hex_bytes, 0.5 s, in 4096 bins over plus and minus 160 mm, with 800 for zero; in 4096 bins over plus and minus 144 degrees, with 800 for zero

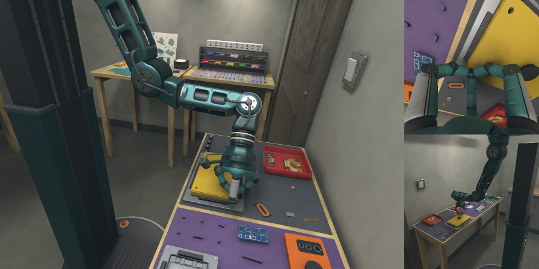R 113 434 460, 0 100 0, 24 0 97, 11, tips 0 -15 136, 11 6 136, -12 7 136. Base. Camera 1305, 3 48 88, 100 -6 0

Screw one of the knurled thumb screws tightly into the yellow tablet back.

7F77FF8037FB801B57FFF800800800800800800800800800800800800
